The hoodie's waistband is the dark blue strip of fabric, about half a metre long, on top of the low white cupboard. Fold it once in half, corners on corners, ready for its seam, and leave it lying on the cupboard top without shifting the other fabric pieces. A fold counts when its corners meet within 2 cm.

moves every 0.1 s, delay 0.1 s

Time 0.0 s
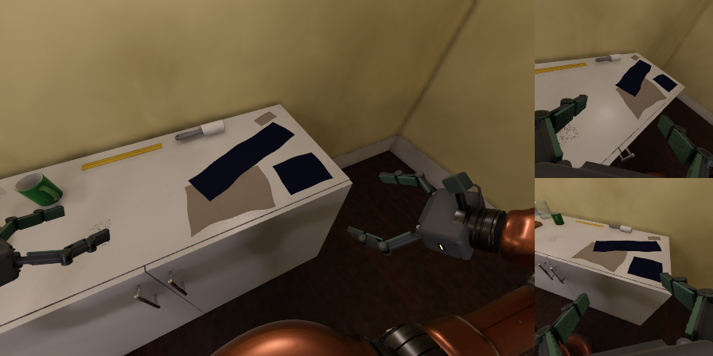C550 R556599315447559562559473576138e652622272 L401603306537553576591495460138e359639209

hold
R500503500e498504506 L500503500e498499495
R499509501e494513515 L499510501e494499488
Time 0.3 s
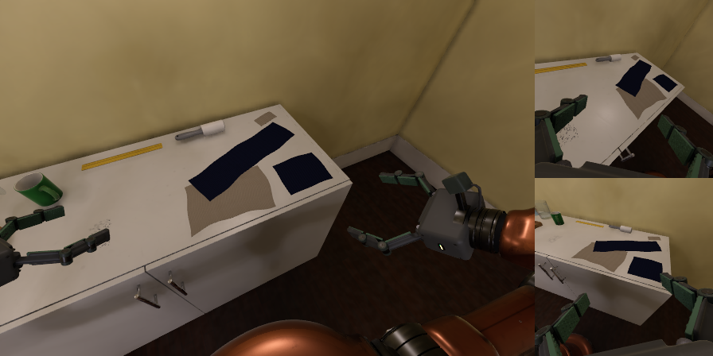C550 R556599315447559561559473576138e652622272 L401603306537553577591495459138e359639209

R499518502e490525525 L499520502e491503482
R499527502499500500500e487535530 L499528502e490509480
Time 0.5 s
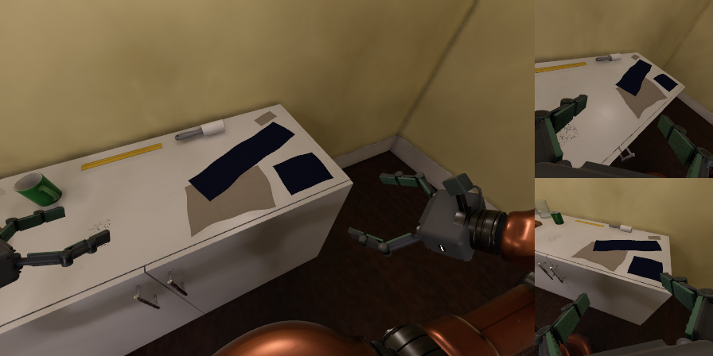C550 R556599313447559561559473576138e651623274 L402604304537553576591495460138e358637204

R499534502e486542530 L499534502499500499500e491514480
R500531501e488537526 L500531501e492516485
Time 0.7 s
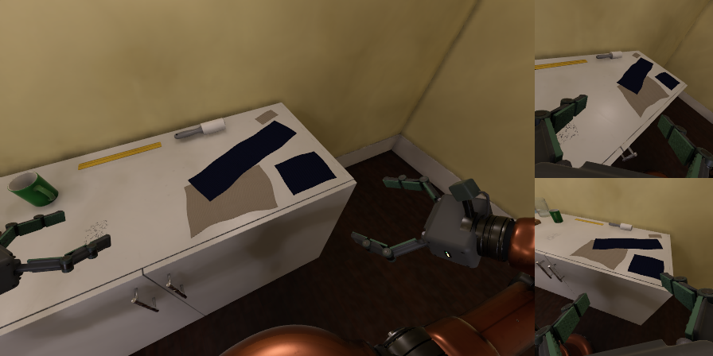C550 R558600310447559561559473576138e651625276 L404604301537553576591495460138e358634197

R500528500e489533523 L499529500e493517489
R500526500e489530523 L500526499e493517491
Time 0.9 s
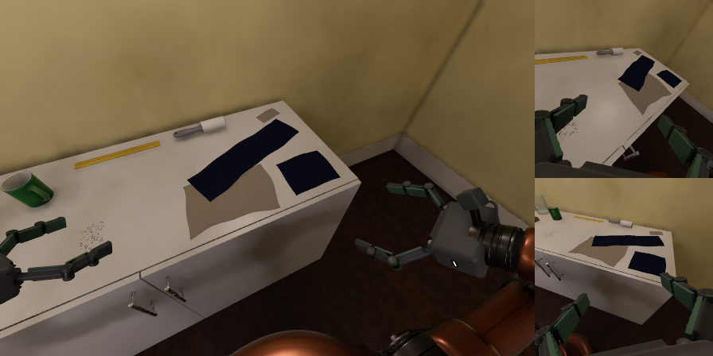C550 R559600307447559561559473576138e650627276 L405605298537554576591494460138e359632192

R500526500e489529524 L500526499e493518492
R500527499e488530526 L501526499e494518491
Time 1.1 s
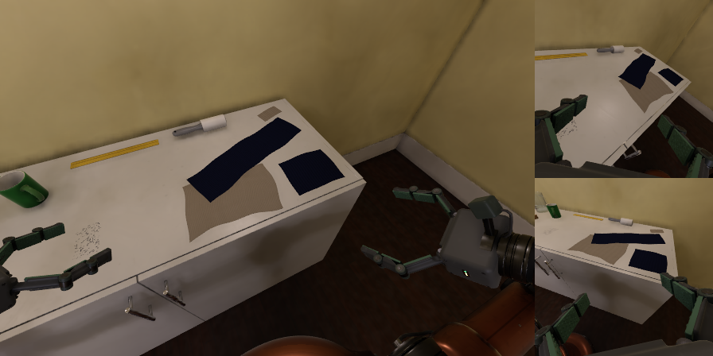C550 R561600303447559561559473576138e650627276 L407605294537554576591494460138e359630186

R501525498e488527526 L501523499501500500500e494515491
R501519497e488521528 L501518498e494512493
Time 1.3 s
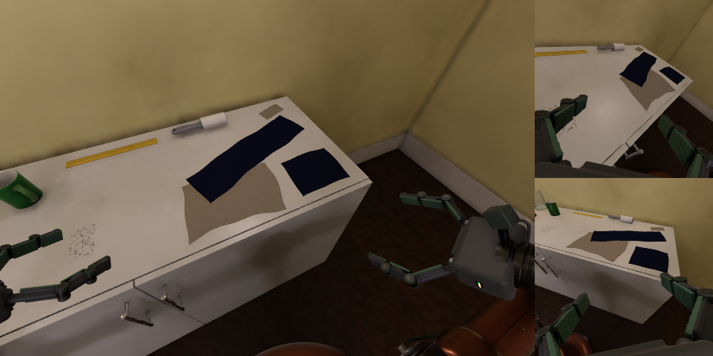C550 R563599299447559561559473576138e650627277 L409604290537553576591494460138e360628181

R501511497501500500500e489511525 L501508497e495504493
Re493504517 Le497499495
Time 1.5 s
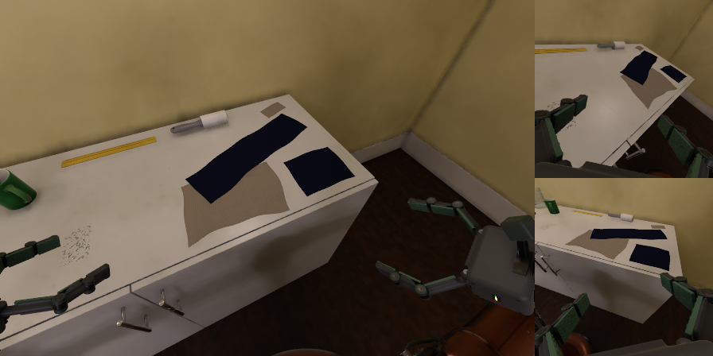C550 R565597295447559561559473576138e650625277 L411601286537553576591494460138e361624176

L501499498501501501500
hold
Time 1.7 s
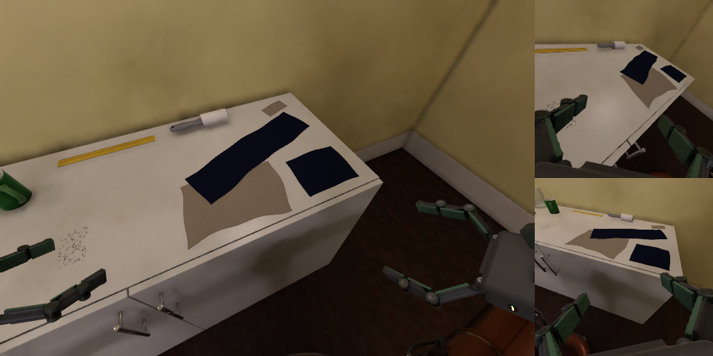C550 R566596293447558562559473576138e649624279 L412599284537553576591495460138e361622174

L500501500500500500500
hold
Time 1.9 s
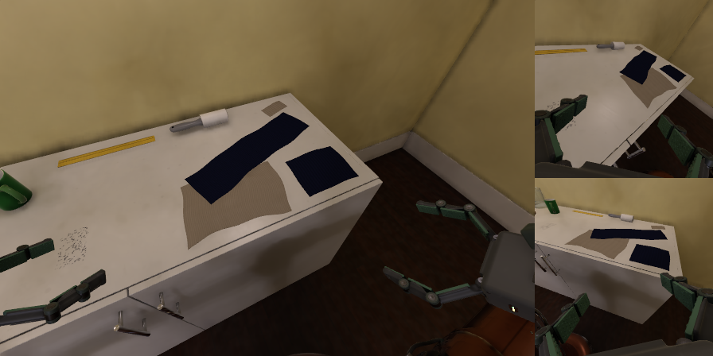C550 R566596293447558562559473576138e649624279 L412600284537553577591495459138e361623174

R500500500
hold
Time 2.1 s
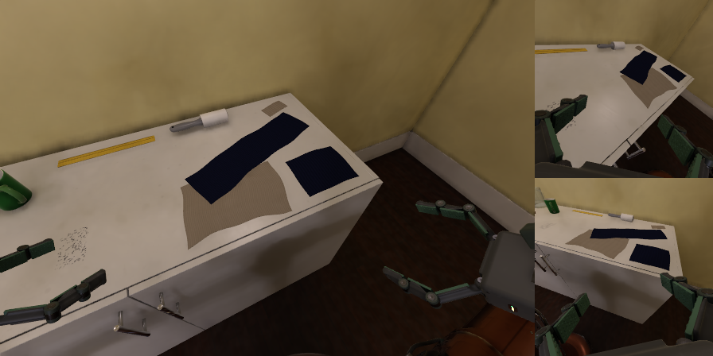C550 R566596293447558562559473576138e649624279 L412600284537553577591495460138e361623174

R500499501
R500497503499499501500
R499495505498498502500e497501504
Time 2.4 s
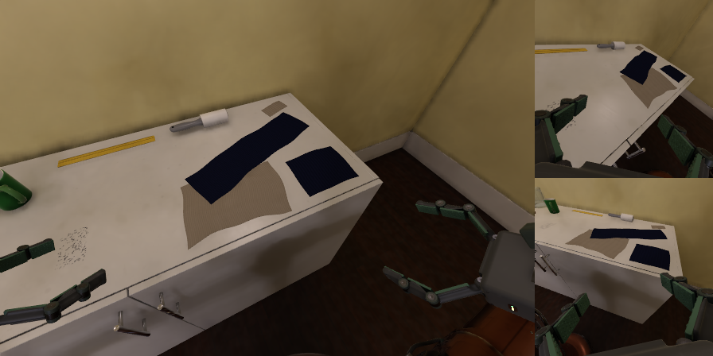C550 R566596294447558562559473576138e649624279 L412600284537553576591495460138e361622174

R498493508498498503500e495502508
R496491510497497504500e494502510
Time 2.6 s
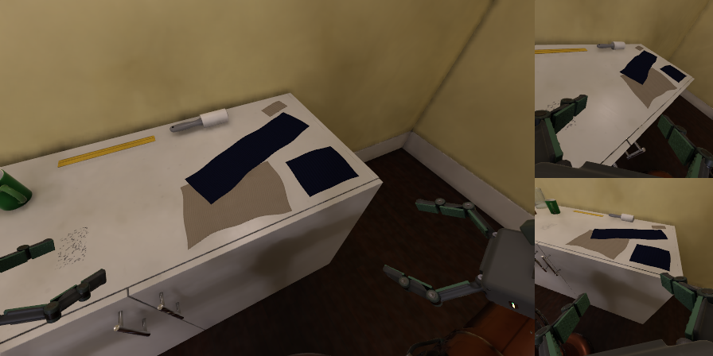C550 R565595295446559560558474577138e649625280 L411600284537553577591495460138e361622174

R495489513497496505500e492503512
R495486517496496506500e491503514
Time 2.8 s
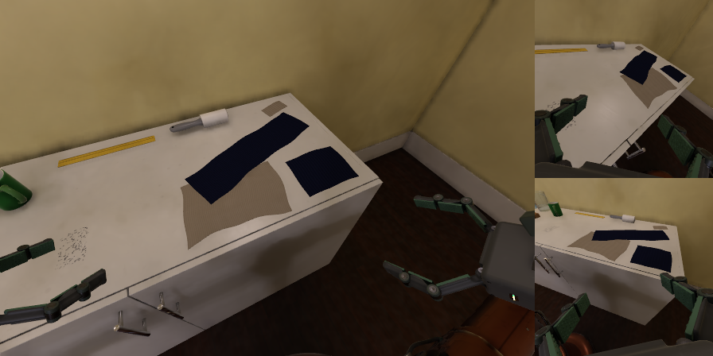C550 R565593296444559558557477579138e648625282 L412600284537553576591495460138e361623174

R494485521495495506500e489503517
R493483525495495507500e488503518
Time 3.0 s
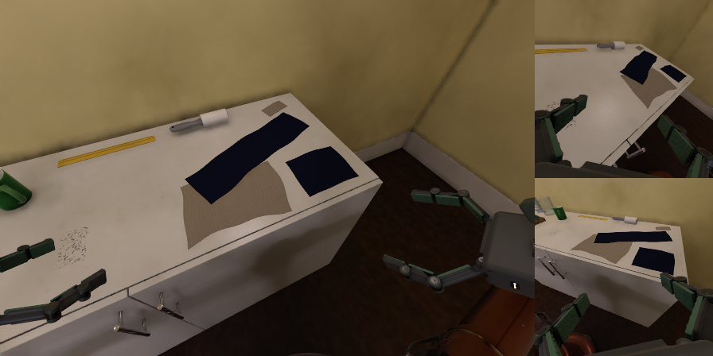C550 R564591299440558555556481581138e646625284 L412600284537553576591495460138e361622174

R491483529494495507500e486503521
R490483533494495507500e485502522
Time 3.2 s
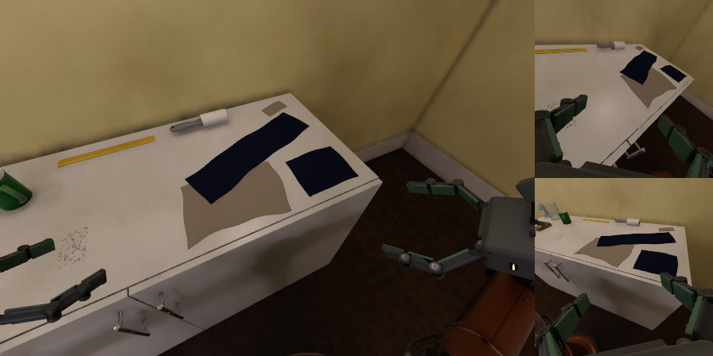C550 R563588304436558551554486583138e644626288 L411600285537553577591495460138e361623174

R488483538493494507500e483501524
R486484542493494507500e481501525
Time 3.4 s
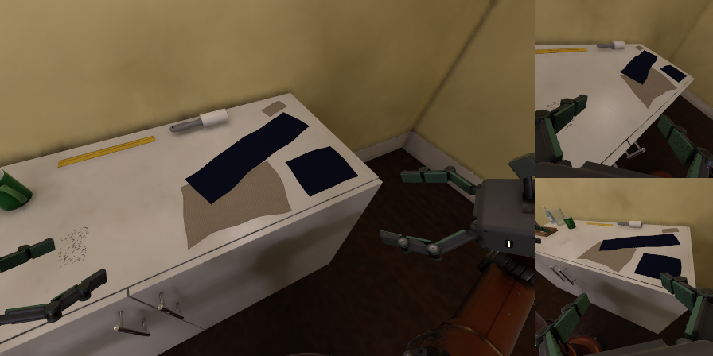C550 R561585309432557546551492585138e641626292 L411600285537553577591495460138e361623174

R484485546493495507500e479500526
R481487549492495507500e477498527
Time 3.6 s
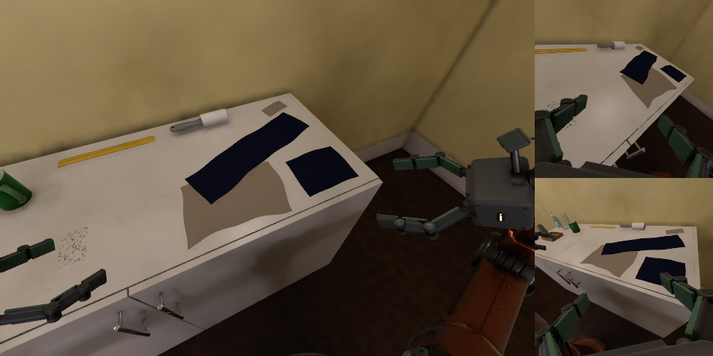C550 R558583317428556541548498588138e638625296 L412600284537553577591495460138e361622174

R478489552492496506500e477498527
R475493556492496505500e475495528
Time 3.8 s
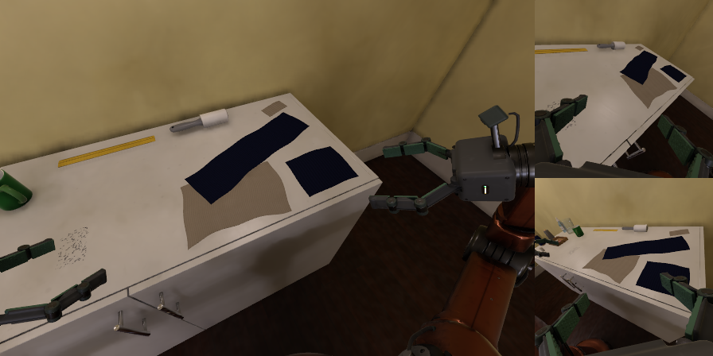C550 R555581325425556536545504589138e634625301 L411600285537553577591495460138e361623174

R473496558492497503500e474493528
R470499559492498502500e473491527
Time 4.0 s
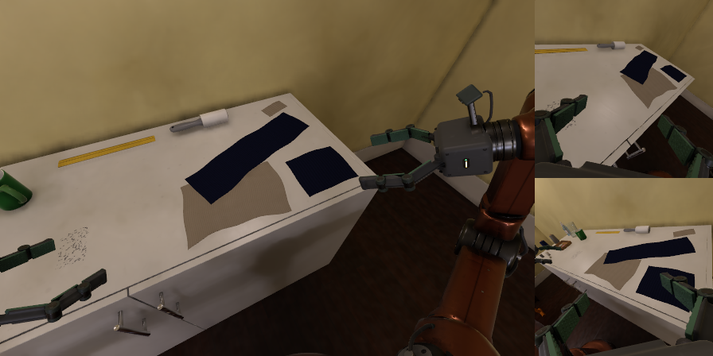C550 R551579334423556531543510590138e630623305 L412600284537553576591495460138e361622174

R468502560493499501500e472489526
R467506560493500500500e473487524
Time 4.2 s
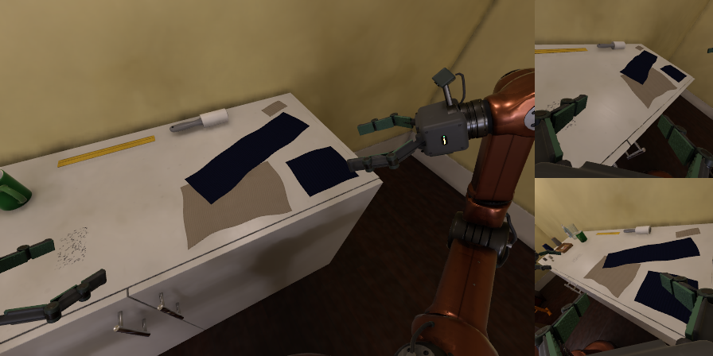C550 R546579344422557526541515590138e625621310 L412600284537553577591495460138e361622174

R466509560494500498500e471485524
R467512559495501497500e472483522
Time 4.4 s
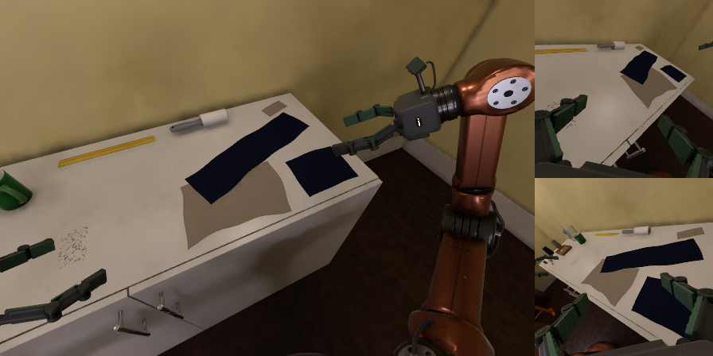C550 R540580355422559523540519590138e620618314 L411600285537553577591495460138e361623174

R468514558496502496500e473480520
R470517555496504494500e473481518
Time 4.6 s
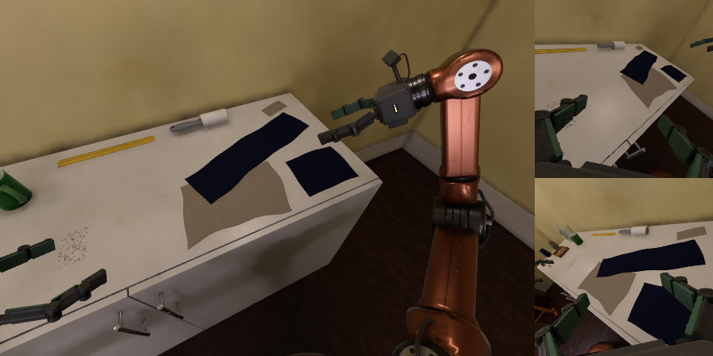C550 R535583365424561521541521589138e615615318 L411600285537553576591495460138e361622174

R474518554497505493500e474480516
R477519551498505492500e476477514
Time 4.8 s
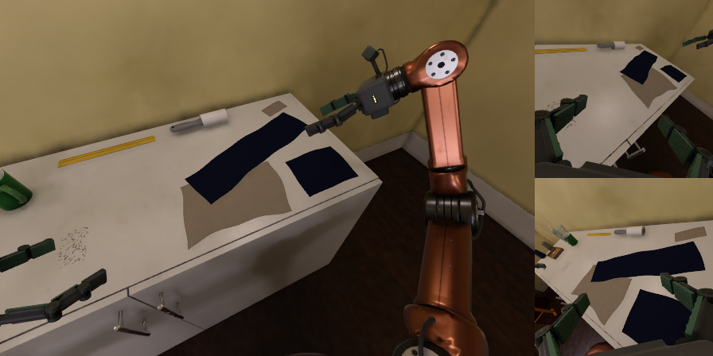C550 R530586374426565520543522588138e610611321 L411600285537553576591495460138e361623174

R483518549499505492500e479476511
R488518547500506491500e481474509
